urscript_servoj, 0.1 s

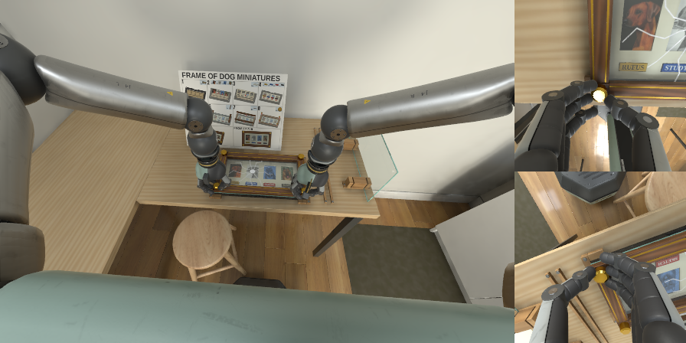R joints 106 27 -128 111 -55 4 96, 469 -135 55, -1 4 -100, 28 96 4, 14, tips 0 -16 144, 23 9 144, 0 16 146, -23 13 146. L joints 105 32 -125 112 -62 1 -107, 470 175 56, 0 3 -100, -6 -100 -3, 16, tips 0 15 144, 23 -13 145, 0 -18 147, -23 -9 144. Torso joints 710. Base. Head 4 54. Camera 127 5 646, 58 4 -82, 7 -100 0
servoj([1.8557, 0.4757, -2.2262, 1.9433, -0.9558, 0.0668, 1.6821]) # right
rq_move(227) # right
set_thumb([0.000, -0.016, 0.144]) # right
set_index([0.023, 0.009, 0.144]) # right
set_middle([0.000, 0.016, 0.146]) # right
set_ring([-0.023, 0.013, 0.146]) # right
servoj([1.8240, 0.5504, -2.1788, 1.9520, -1.0835, 0.0207, -1.8630]) # left
rq_move(223) # left
set_thumb([0.000, 0.015, 0.144]) # left
set_index([0.023, -0.013, 0.145]) # left
set_middle([0.000, -0.018, 0.147]) # left
set_ring([-0.023, -0.009, 0.144]) # left
set_torso([0.710])
set_base([0.000, 0.000, 0.0000])
set_head([0.0704, 0.9507])

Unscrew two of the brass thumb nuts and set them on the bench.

servoj([1.8582, 0.4768, -2.2328, 1.9300, -0.9542, 0.0875, 1.2019]) # right
rq_move(255) # right
set_thumb([0.000, -0.003, 0.138]) # right
set_index([0.023, 0.008, 0.144]) # right
set_middle([0.000, 0.007, 0.143]) # right
set_ring([-0.023, 0.007, 0.143]) # right
servoj([1.7803, 0.5620, -2.1167, 1.9269, -1.1350, 0.0282, -1.4185]) # left
rq_move(254) # left
set_thumb([0.000, 0.006, 0.140]) # left
set_index([0.023, -0.009, 0.144]) # left
set_middle([0.000, -0.007, 0.143]) # left
set_ring([-0.023, -0.011, 0.145]) # left
set_base([0.000, 0.000, 0.0004])
set_head([0.0684, 0.9495])
